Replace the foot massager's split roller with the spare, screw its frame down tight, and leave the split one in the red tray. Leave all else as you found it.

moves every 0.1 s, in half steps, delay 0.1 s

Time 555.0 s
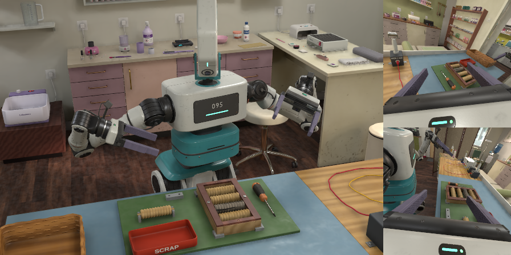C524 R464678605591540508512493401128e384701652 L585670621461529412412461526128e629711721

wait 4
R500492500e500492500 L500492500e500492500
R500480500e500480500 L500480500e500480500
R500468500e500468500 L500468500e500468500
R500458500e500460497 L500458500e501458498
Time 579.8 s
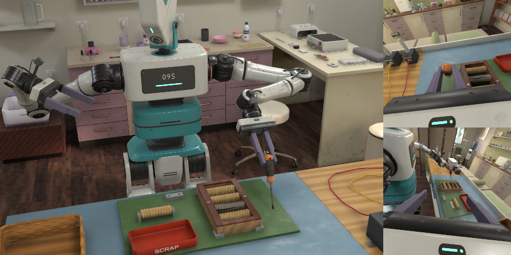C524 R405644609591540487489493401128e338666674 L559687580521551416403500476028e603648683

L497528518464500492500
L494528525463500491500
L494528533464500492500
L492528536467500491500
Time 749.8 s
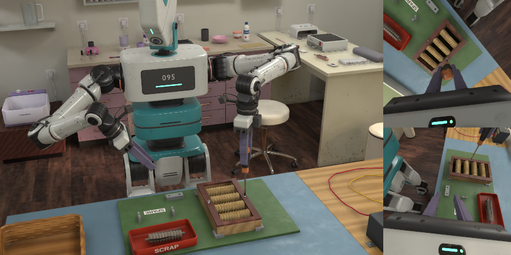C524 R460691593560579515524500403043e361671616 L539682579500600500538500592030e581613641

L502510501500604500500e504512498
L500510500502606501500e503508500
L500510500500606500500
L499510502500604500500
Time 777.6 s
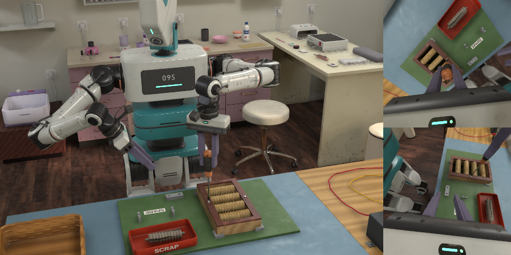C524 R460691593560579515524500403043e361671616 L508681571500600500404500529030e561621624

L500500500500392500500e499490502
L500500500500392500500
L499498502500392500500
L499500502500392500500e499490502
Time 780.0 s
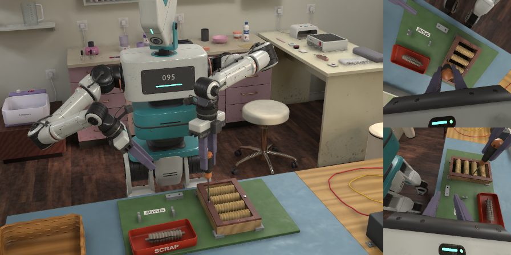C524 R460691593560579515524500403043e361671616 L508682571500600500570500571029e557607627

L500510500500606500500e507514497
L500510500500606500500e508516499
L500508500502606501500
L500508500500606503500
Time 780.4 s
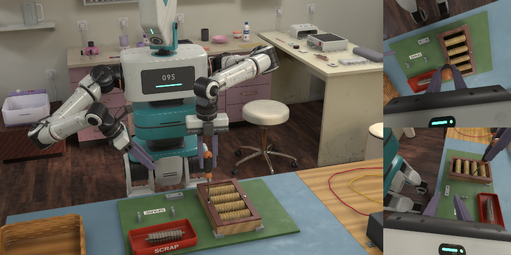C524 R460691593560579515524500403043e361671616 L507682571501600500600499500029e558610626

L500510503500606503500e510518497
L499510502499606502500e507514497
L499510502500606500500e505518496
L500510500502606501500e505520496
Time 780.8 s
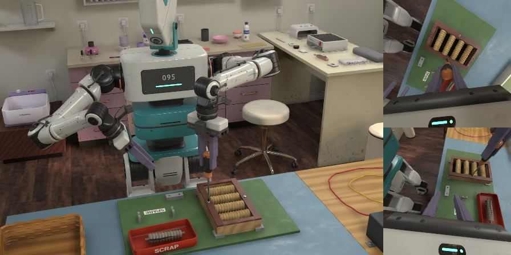C524 R460691593560579515524500403043e361671616 L508682571501600499577499436029e560613625

L500508500502606501500e507518497
L499508502502606501500e507518497
L500508503502606501500e505518496
L502508501502606501500e506514499
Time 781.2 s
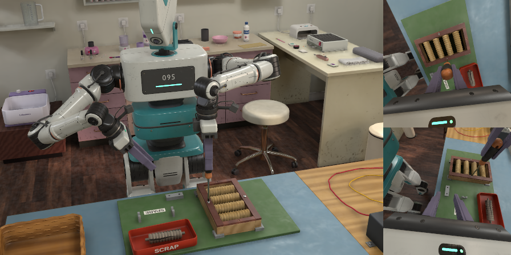C524 R460691593560579515524500403043e361671616 L508682571501600499498499400029e560616625

L502508501502606501500e504514498
L502508501502606501500e504514498
L502508501502606501500
L499508502502606501500
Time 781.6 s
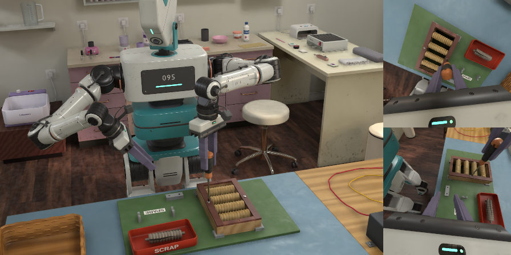C524 R460691593560579515524500403043e361671616 L508682571500600499427499431029e561618625

L499508502503606500500
L500508500503606500500e498512496
L502508501502606501500e503508500
L502508501502606501500e503510500
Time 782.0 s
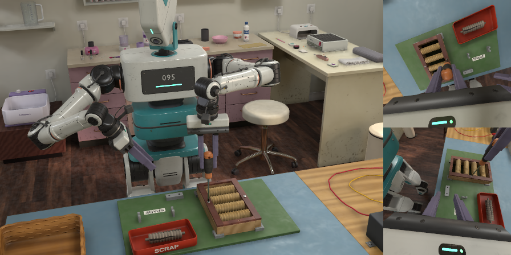C524 R460691593560579515524500403043e361671616 L508682571500600499400500504029e561621624

L502508501500598500500e503508500
L502508501501562498500e500508497
hold
hold
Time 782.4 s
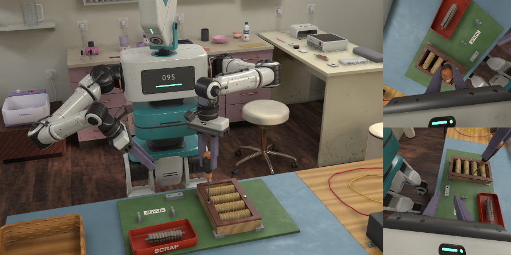C524 R460691593560579515524500403043e361671616 L508682571500600499418500557029e562622624

L502508501
hold
L502500501502496501500
L502490501502482501500
L502490501503446500500
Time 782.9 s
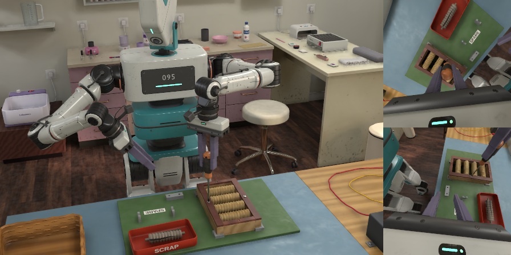C524 R460691593560579515524500403043e361671616 L508682571500600499417500555029e562622624

L499494502501412498500e496488502
L500498500500396500500
L500498500500392500500
L502500501500392500500e499488502
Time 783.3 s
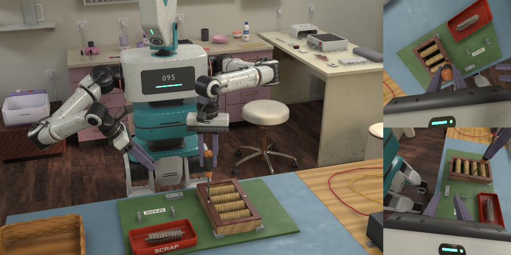C524 R460691593560579515524500403043e361672616 L508681571500600500400500500029e561620624

L499502502500392500500
L499500502500392500500e497488500
L500500500500392500500
L500500500500392500500e498484503
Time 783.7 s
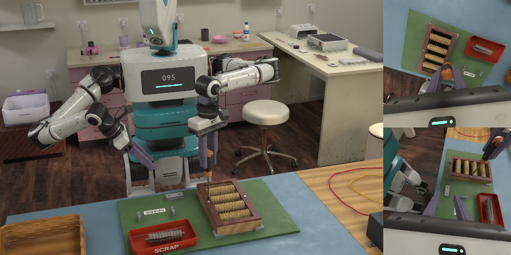C524 R460691593560579515524500403043e361671616 L508681572500600500433500426029e561618625

L500500500500392500500
L498498499500392500500
L499500502502392501500e494486501
L500500500502392501500
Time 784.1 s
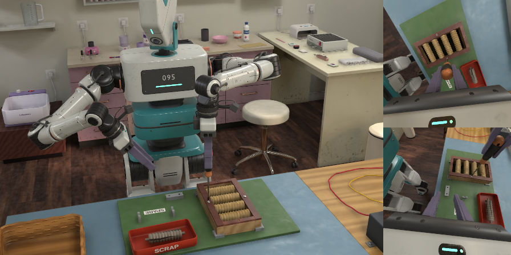C524 R460691593560579515524500403043e361671616 L508681571500600499509499400029e561615625

L498498499500392500500
L498500499500392500500e493488500
L500500500500392500500
L500500500500392500500e495484504
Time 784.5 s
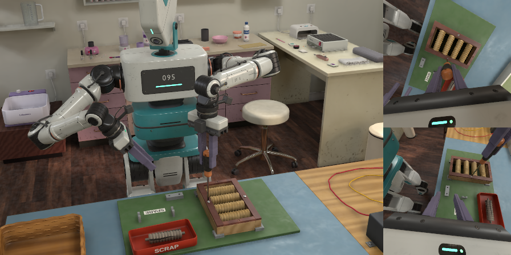C524 R460691593560579515524500403043e361671616 L508681571500600500580500440029e560612626

L500500500502392501500
L498500499500392500500e493484503
L500500500500392500500
L500500500500392500500e494482505
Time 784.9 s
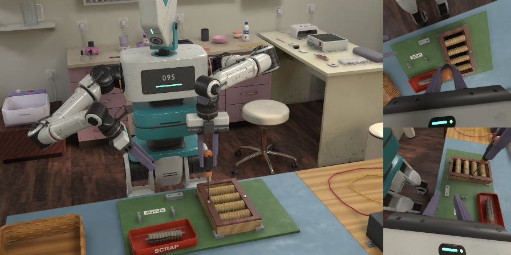C524 R460691592560579515524500403043e361671616 L507681571500600500598500519029e558609626

L501502498500396500500
L501508498500424500500
L500516500499464502500
L500512500500524500500e503506500
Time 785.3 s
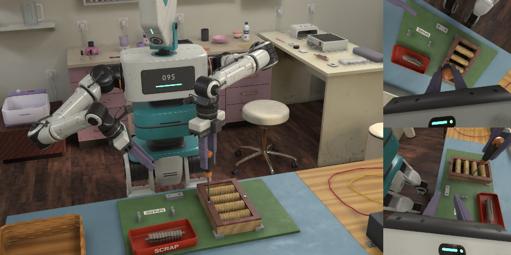C524 R460691593560579515524500403043e361671616 L508682571500600500561500579029e557606627

L500508500500578500500e502510497
L500510500500600500500e508518496
L500510500500604500500e508520496
L500508500500606500500e508520496
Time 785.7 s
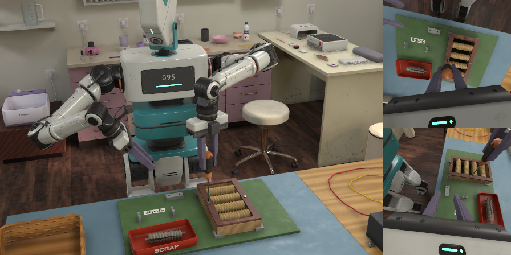C524 R460691593560579515524500403043e361671616 L508682571500600500583500555029e558608626

L500508500502606501500e510520497
L500508500502606501500e508520496
L499508502499606502500e510520497
L499508502499606502500e510520497
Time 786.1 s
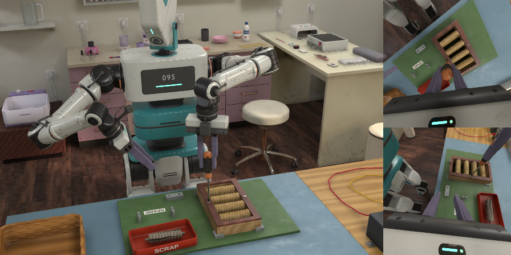C524 R460691593560579515524500403043e361671616 L508682571501600500595499470029e559611626

L500508500502606501500e507518497
L500508500502606501500e505516496
L499508502502606501500e505518496
L499508502502606501500e505520496
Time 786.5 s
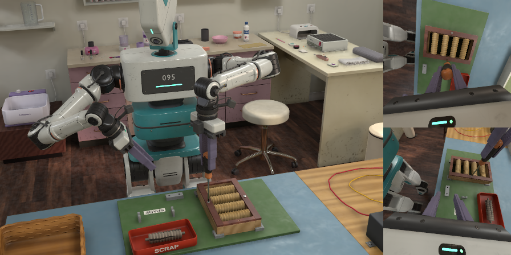C524 R460691593560579515524500403043e361671616 L508682571501600500545499411029e560614625

L500508503502606501500e506514499
L500508503502606501500e506514499
L502508501502606501500e506514499
L502508501502606501500
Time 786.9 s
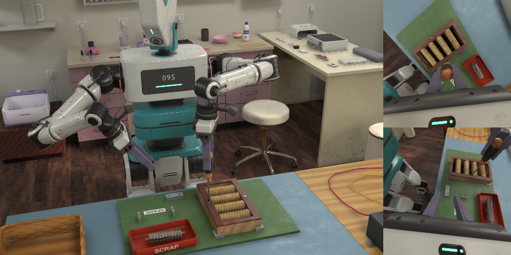C524 R460691593560579515524500403043e361671616 L508682571501600499468499405029e561617625

L502508501502604501500
L499508502503604500500
L499508502503606500500e500510497
L502508501502606501500e503506500
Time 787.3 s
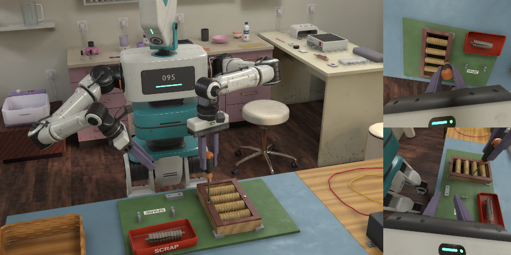C524 R460691593560579515524500403043e361671616 L508682571500600499410500455029e561620624

L502508501502606501500e504510501
L502508501503606500500
L500508500501598498500
L502508501501562498500
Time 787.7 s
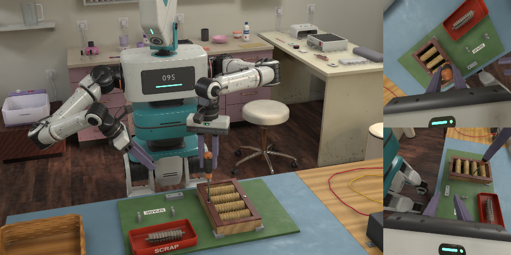C524 R460691593560579515524500403043e361672616 L508682571500600499406500533029e561621624

L502508501
L502508501502506501500
hold
hold
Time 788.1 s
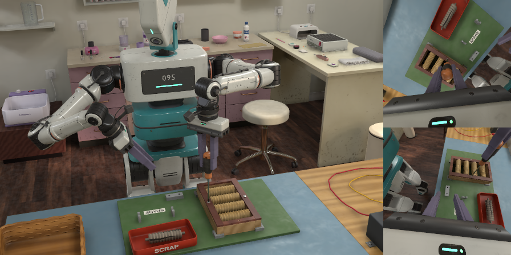C524 R460691593560579515524500403043e361671616 L508682571500600499418500557029e562622624

L502500501501494498500
L502490501501482498500
L502490501502446501500e497486500
L499494502500410500500e497486500
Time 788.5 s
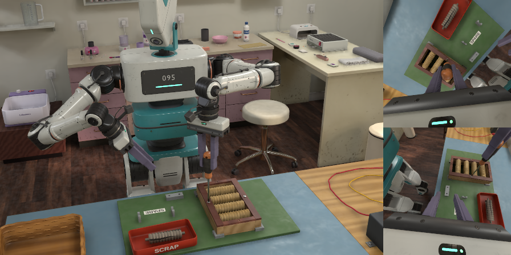C524 R460692592560579515524500403043e361672616 L508682571500600500414500552029e561622624

L499498502500396500500
L500500500500392500500e499490502
L502500501500392500500
L500500500500392500500e499486504
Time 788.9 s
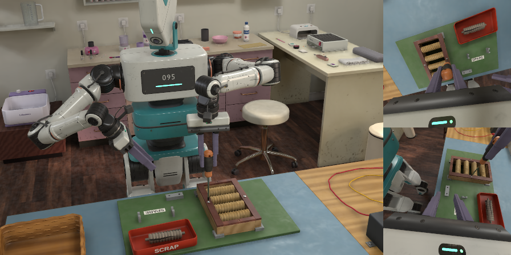C524 R460691592560579515524500403043e361671616 L508681571500600500402500479029e561619624

L499500502500392500500
L499498502500392500500
L500500500500392500500e498486503
L500500500502392501500
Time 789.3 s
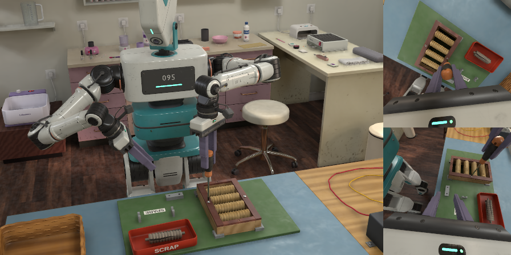C524 R460691593560579515524500403043e361671616 L508681572500600500450500414029e561617625

L498500499502392501500
L498500499500392500500e496488502
L500500500500392500500
L499500502500392500500e496486502
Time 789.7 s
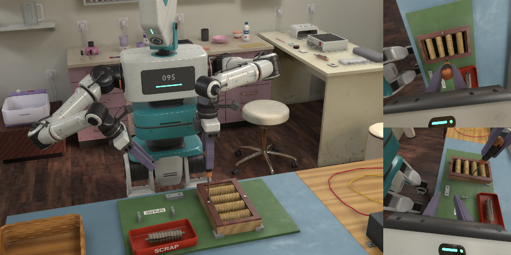C524 R460691592560579515524500403043e361671616 L508681571500600500530500405029e560614625

L500500500500392500500
L498500499500392500500e493482503
L498500499502392501500
L500498500502392501500
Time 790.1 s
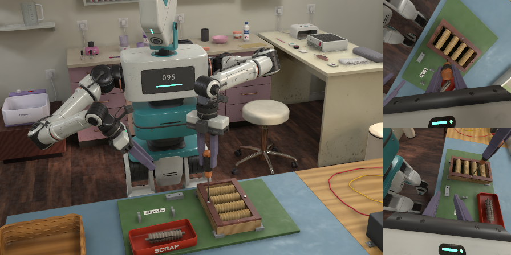C524 R460691593560579515524500403043e361671616 L508681571500600500591500458029e559611626

L501500498500392500500e494482505
L500500500500392500500
L500498500500392500500
L501500498500396500500e492482504
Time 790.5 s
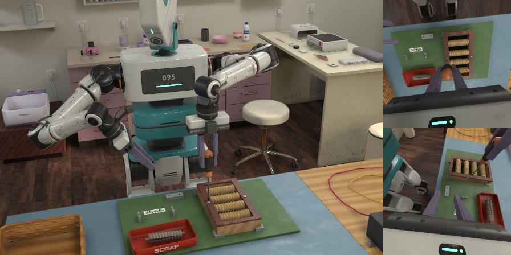C524 R460691593560579515524500403043e361671616 L508681571500600500592500539029e558608627

L501510498500424500500
L500516500500456500500
L499514502500480500500
hold
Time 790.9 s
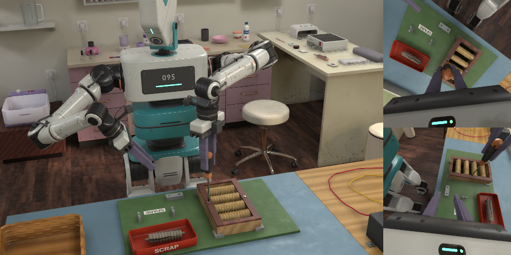C524 R460691593560579515524500403043e361671616 L508682571500600500555500583029e557606627

hold
L500510500500546500500
L500510500500590500500e505514496
L500510500500604500500
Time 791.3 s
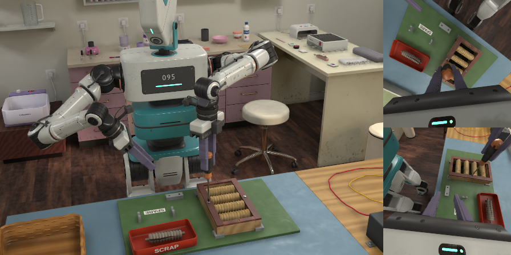C524 R460691593560579515524500403043e361671616 L507682571500600500564500577029e557606627

L500510500500604500500
L500510500502606501500e508520496
L500510500502606501500e508518496
L500510500502606501500e510520497
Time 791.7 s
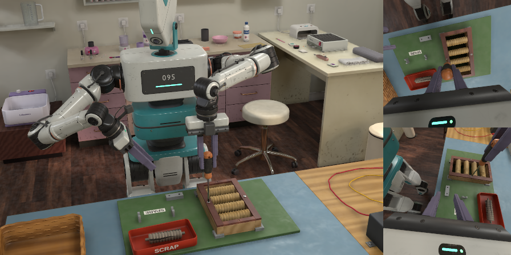C524 R460691593560579515524500403043e361671616 L508682571501600500600499509029e558609626

L500510500500606503500e510520497
L500510500500606503500e510520497
L499510502499606502500e510520497
L499510502500604500500e507518497
